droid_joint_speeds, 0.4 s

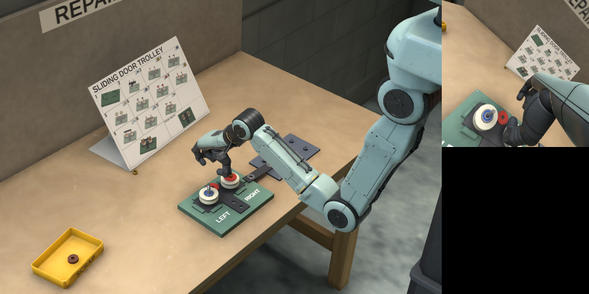R joints -3 8 109 -5 -80 2, 622 29 108, 1 -6 -100, 100 -1 1, 29, tips 22 24 129, 21 92 135, 8 52 89, -13 48 79. Torso joints 778. Base. Camera -397 1163 1390, 52 -59 -62, -75 -66 1

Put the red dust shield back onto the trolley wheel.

[0.05, 0.00, -0.16, 0.00, 0.16, -0.06, 0.81, -0.001, 0.009, 0.003, 0.005, -0.018, -0.013, 0.001, 0.000, -0.008, 0.000, 0.000, -0.009, 0.000, 0.000, 0.000, 0.000]
